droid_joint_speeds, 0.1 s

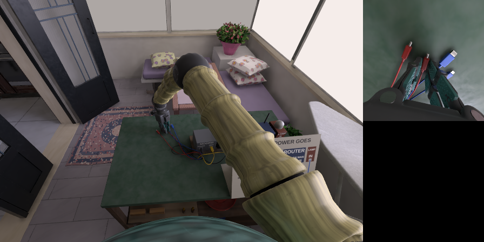R joints 99 -8 9 59 -15 -47 -17, 888 -68 21, -9 -8 -99, 60 -80 1, 19. Torso joints 761. Base. Head -12 45. Camera 130 -17 851, 69 -15 -71, -21 -98 0

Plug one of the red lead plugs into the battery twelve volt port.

[0.22, 0.18, 0.12, 0.55, 0.01, 0.82, -0.07, 0.83, -0.002, 0.000, 0.000, 0.00, 0.00, 0.00]
